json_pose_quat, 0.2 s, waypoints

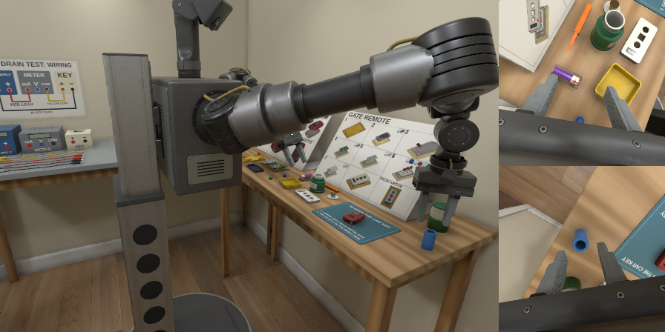R 506 -462 83, 0 0 -100, -72 70 0, 43. L 484 62 76, 15 -54 -83, -96 -27 0, 66. Base. Camera -163 -807 412, 42 85 -32, 90 -44 2
{"right": {"position": [0.506, -0.462, 0.083], "rotation": [0.002, 0.389, -0.921, -0.001], "gripper": 0.043}, "left": {"position": [0.484, 0.062, 0.076], "rotation": [0.179, 0.760, -0.579, 0.235], "gripper": 0.066}, "base": [0.000, 0.000, 0.000]}

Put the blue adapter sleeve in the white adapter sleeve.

{"right": {"position": [0.505, -0.464, 0.076], "rotation": [0.000, 0.391, -0.920, 0.001]}, "left": {"position": [0.484, 0.062, 0.075], "rotation": [0.178, 0.762, -0.576, 0.236]}, "base": [0.000, 0.000, 0.001]}
